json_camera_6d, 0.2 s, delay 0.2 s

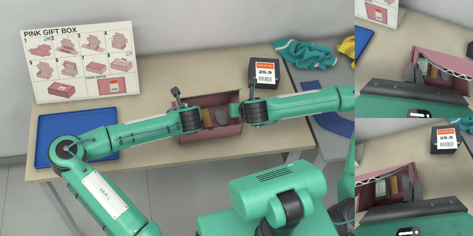R 221 -41 1442, -10 -10 99, 99 -9 10, 2. L 10 -16 1422, -12 -10 99, 97 -22 10, 2. Base. Camera 1286, -1 -58 -81
{"right": {"position": [0.221, -0.041, 1.442], "rotation": [-0.083, -0.990, -0.110, 0.991, -0.094, 0.095], "gripper": 0.002}, "left": {"position": [0.010, -0.016, 1.422], "rotation": [-0.209, -0.970, -0.125, 0.970, -0.222, 0.099], "gripper": 0.002}, "base": [0.000, 0.000, 0.000]}

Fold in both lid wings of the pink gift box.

{"right": {"position": [0.226, -0.011, 1.463], "rotation": [-0.077, -0.919, -0.388, 0.987, -0.124, 0.099], "gripper": 0.000}, "left": {"position": [0.010, 0.013, 1.439], "rotation": [-0.133, -0.905, -0.404, 0.978, -0.185, 0.093], "gripper": 0.000}, "base": [0.000, 0.000, 0.000]}
